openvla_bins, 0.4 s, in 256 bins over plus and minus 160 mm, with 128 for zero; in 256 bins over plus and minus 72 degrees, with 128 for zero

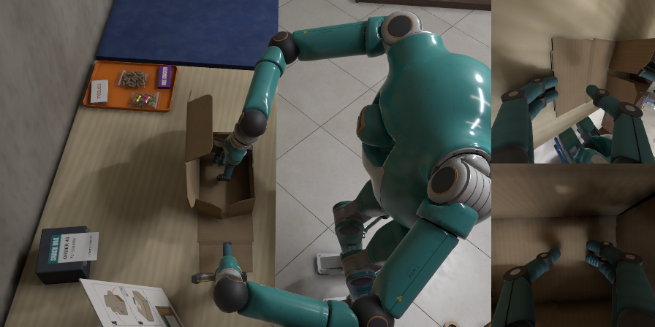R -74 15 1403, -39 50 77, -4 -85 53, 38, tips 0 -28 145, 12 28 147, -12 27 146. L -48 252 1220, -7 -7 100, 1 -100 -7, 42, tips 0 29 145, 12 -31 147, -12 -31 146. Base. Camera 1171, 4 -58 -81

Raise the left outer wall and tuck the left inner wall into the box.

128 128 128 128 128 128 112 128 128 128 128 128 128 128 129 128 129 127 119 135 129 128 80 128 128 128 128 130 128 128 130 128 128 128 128
